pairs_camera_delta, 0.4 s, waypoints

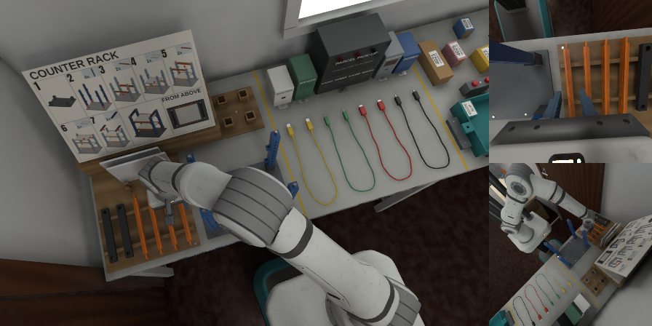R -191 127 1022, 5 44 89, -96 27 -8, 34. Camera 1894, -1 -32 -95

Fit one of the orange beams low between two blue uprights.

position x=+2 y=+16 z=+49 rotation rx=+0.1 ry=+0.0 rz=+0.1
